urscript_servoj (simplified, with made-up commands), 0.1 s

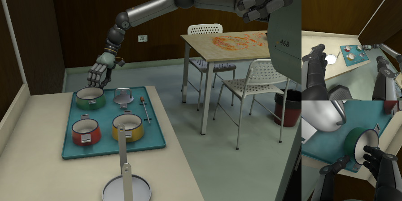R joints 94 65 -121 60 -36 37 58, 633 -538 62, 42 39 -82, 60 56 57, 34, tips 0 -13 145, 23 38 147, 0 38 147, -23 38 147. L joints 117 72 -50 143 -67 16 -104, 412 130 531, 66 -62 -43, -50 -79 37, 126, tips 0 76 145, 23 -74 147, 0 -74 147, -23 -74 147. Torso joints 769. Base. Camera 700 544 565, -24 -84 -48, -96 27 0
right: servoj([1.6411, 1.1432, -2.1155, 1.0550, -0.6264, 0.6471, 1.0210])
right: rq_move(187)
right: set_thumb([0.000, -0.013, 0.145])
right: set_index([0.023, 0.038, 0.147])
right: set_middle([0.000, 0.038, 0.147])
right: set_ring([-0.023, 0.038, 0.147])
left: servoj([2.0397, 1.2544, -0.8739, 2.4987, -1.1718, 0.2778, -1.8089])
left: rq_move(0)
left: set_thumb([0.000, 0.076, 0.145])
left: set_index([0.023, -0.074, 0.147])
left: set_middle([0.000, -0.074, 0.147])
left: set_ring([-0.023, -0.074, 0.147])
set_torso([0.769])
set_base([0.000, 0.000, 0.0000])

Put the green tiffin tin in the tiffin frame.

right: servoj([1.5796, 1.1300, -2.0962, 1.0316, -0.5811, 0.6453, 1.0361])
right: set_index([0.023, 0.039, 0.147])
right: set_middle([0.000, 0.039, 0.147])
right: set_ring([-0.023, 0.039, 0.147])
set_base([0.000, 0.000, 0.0002])
